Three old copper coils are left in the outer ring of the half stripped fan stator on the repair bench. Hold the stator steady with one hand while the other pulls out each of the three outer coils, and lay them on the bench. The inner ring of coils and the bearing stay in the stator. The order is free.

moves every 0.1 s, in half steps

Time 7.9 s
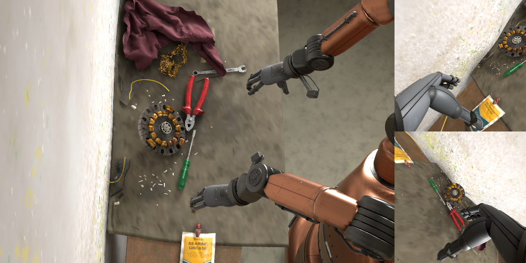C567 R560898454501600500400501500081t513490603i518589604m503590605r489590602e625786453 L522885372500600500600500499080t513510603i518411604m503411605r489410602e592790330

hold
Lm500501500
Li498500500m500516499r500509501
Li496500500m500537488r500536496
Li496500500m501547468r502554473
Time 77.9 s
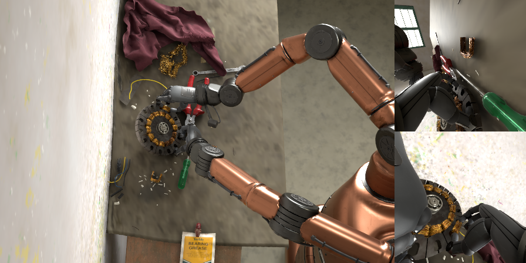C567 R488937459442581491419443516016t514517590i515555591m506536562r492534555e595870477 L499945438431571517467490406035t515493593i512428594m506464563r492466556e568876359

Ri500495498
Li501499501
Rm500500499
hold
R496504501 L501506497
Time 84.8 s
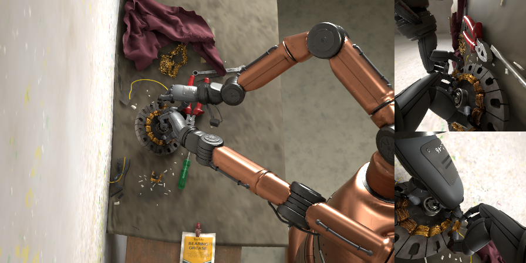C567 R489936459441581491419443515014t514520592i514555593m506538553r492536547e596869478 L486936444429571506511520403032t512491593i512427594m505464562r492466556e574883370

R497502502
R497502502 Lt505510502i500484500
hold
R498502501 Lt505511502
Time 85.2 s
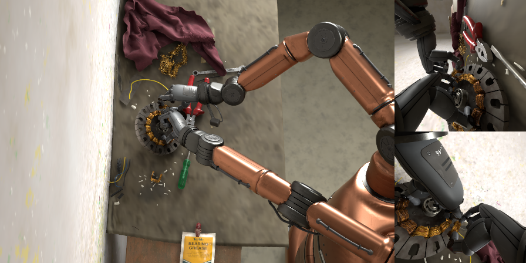C567 R489935459441580491419443515014t514520592i514555593m506538553r492536547e596869478 L486936444429571506511520403033t511491593i512428594m505464562r492466556e575883370

Rt501514492i504483490m500501499 L494532494t505511501
R497502502t500511494i503485492 Li500484499
Rt499507495i502489494 Lt505512501i501485499
R497502502
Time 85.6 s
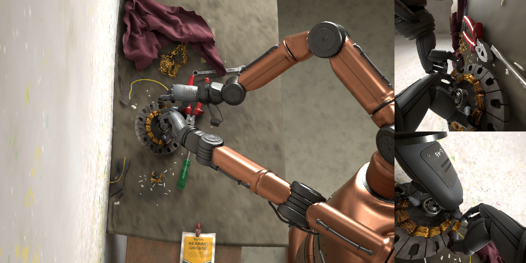C567 R489935459441581491419443515015t514520592i514556593m506538552r492536547e596869478 L486936444429571506511520403033t512491593i512428594m505464562r492466556e574883370

Ri503488493
R497502502 Lt505512501
R497502502
R498502501 Lt504513501i500485500
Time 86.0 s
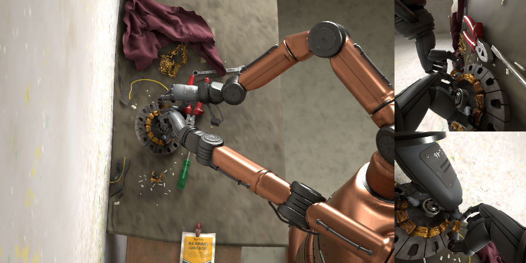C567 R489935459441580491419443515015t513520591i516556593m506538552r492536547e596868478 L486936444429571506511520403033t512491593i513428594m505464562r492466556e574883370

R498502501 Lt504513500
Rt501509495i501486492m500499500
Rt502511495i501484491 Lt501512500i500486500
Rt502513493i502482489
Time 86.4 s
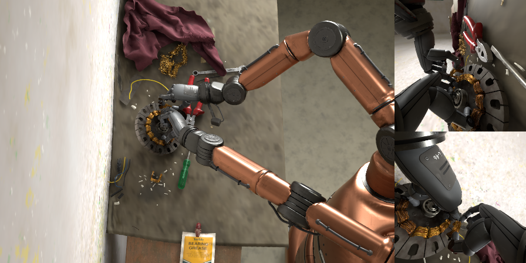C567 R490934459441581491419443515014t512520591i515556593m506538552r492536547e596868478 L486937444429571506511520403033t511492592i512428594m505464562r492466556e574884370

Rt502515492i504481488 Lt505512500
Rt502517491i504479486 Lt502511500i501486500
Rt503518491 Lt505511500
Lt502511500
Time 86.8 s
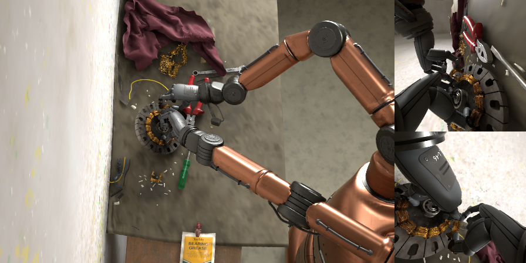C567 R490934459441581491419443515014t512520592i517556593m506538552r492536547e596868478 L486937444429571506511520403033t510492592i512428594m505464562r492466556e575884370

R493506500 Lt505511500i502487500
Lt502511500
Lt505511500
R496504501 Lt502511500
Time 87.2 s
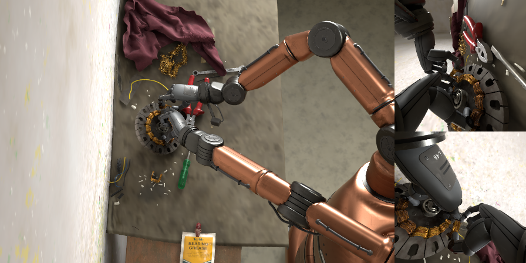C567 R489935459441581491419443515014t513520592i516555593m506538552r492536547e596868478 L486937444429571506512520403033t510492592i512428594m505464562r492466556e575884370

Lt505511500
Rt504517491i502481488 Lt502511500
Rt503513493i501484491 Lt505511500
Rt503511494i501486492 Lt502511500
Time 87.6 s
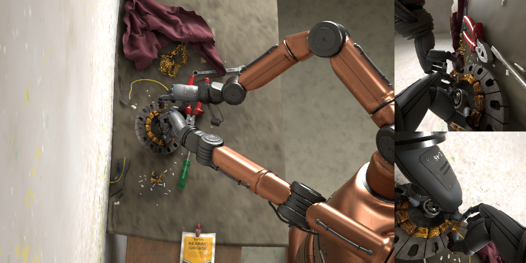C567 R489935459441580491419443515014t514520592i515555593m506538552r492536547e596868478 L486937444429571507512521403033t510492592i512428594m505464562r492466556e575884370

Rt502509495i502488494 Lt505511500
Rt501508496i502489495 Lt502511500
Rt500507496i502490495 Lt505511500i502488500
Rt500506496 Lt502511500
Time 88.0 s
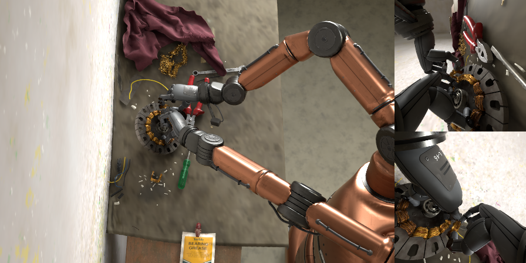C567 R489935459441580491419443515015t515519592i514556593m506538552r492536547e596868478 L486937444429571506512520403033t510492592i512428594m505464562r492466556e575884370

R498500501i502491496 Lt505511500
R501498502t499505497 Lt502511500
R502496503i501491496 Lt505511500
R505492504t499504497 Lt502511500i502488500
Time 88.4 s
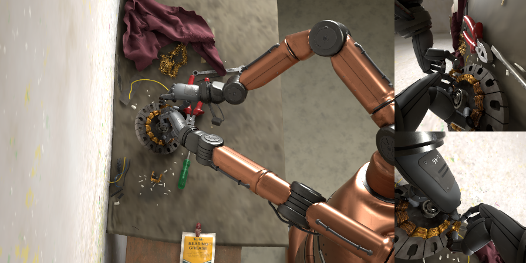C567 R490934459441580491419443515015t515520592i515556593m506538552r492536547e597867478 L486937444429571506512521403033t510492592i512428594m505464562r492466556e575884370

R507490507i501492496 Lt505511500
R509490511498500497500 Lt502511500
R520488513492500484500 Lt505511500
R537490509485498474500 Lt502511500
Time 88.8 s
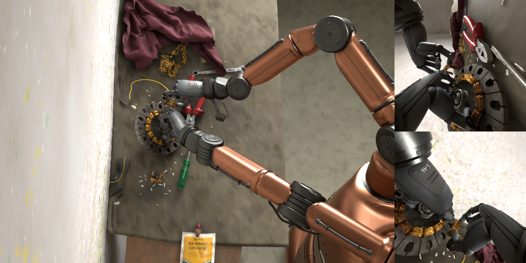C567 R494931461445583489417447517015t515520591i514556593m506538552r492536547e599861479 L486937444429571506512520403033t510492592i513428593m505464562r492466556e575884370

R557498491482498469500t499503498 Lt505511500
R568512469483498468500t499501498i501494497 Lt502511500
R571524451485498469500m500500501r500500501 Lt505511500
R570534442484500472500t499502498i501493497 Lt502511500i502489501
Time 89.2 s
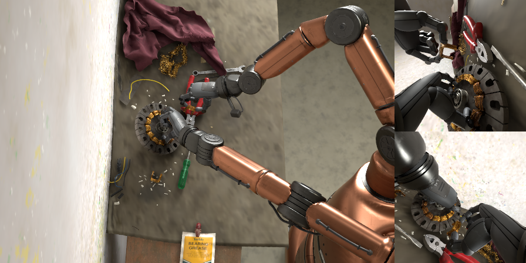C567 R509932455465591478407469521015t515519591i514556592m506538552r492536547e604848477 L486937444429571506512520403033t510492592i513428593m505464562r492466556e575884370

R570540442484500472500i501494498 Lt505511500
R565544450485498469500t499501499i501495498 Lt502511500
R551548469483498468500 Lt505511500
R533548488484498472500m500500501r500499501 Lt502511500
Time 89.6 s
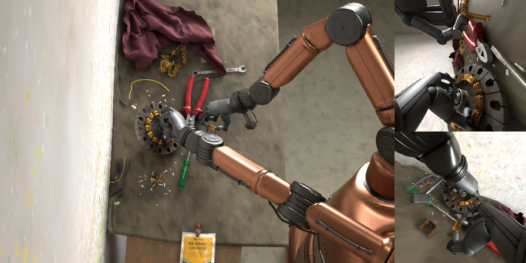C567 R523939445482593469403489522015t514519591i514555592m506538553r492536547e603843474 L486937444429571506512521403033t510492592i513428593m505464562r492466556e575884370

R516544502491498482500m500500502 Lt505511500
R503536508i501496499r500499502 L496526493t502511500
R498528516 L503512493t505511500
R500524519m500499501 L509496496t502511500
